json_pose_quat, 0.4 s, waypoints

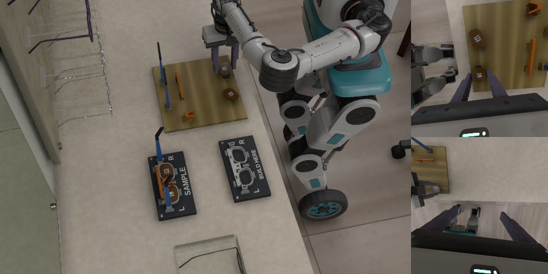R 389 -156 247, 0 0 -100, 0 -100 0, 128. L 409 107 29, 0 0 -100, 98 18 0, 46. Base. Camera 558 1235 1302, -4 -56 -83, -100 9 -1
{"right": {"position": [0.389, -0.156, 0.247], "rotation": [0.001, -1.000, 0.000, 0.000], "gripper": 0.128}, "left": {"position": [0.409, 0.107, 0.029], "rotation": [0.000, 0.640, 0.768, -0.001], "gripper": 0.046}, "base": [0.000, 0.000, 0.000]}

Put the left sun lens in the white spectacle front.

{"left": {"position": [0.409, 0.107, 0.027], "rotation": [0.001, 0.640, 0.768, -0.001], "gripper": 0.032}}
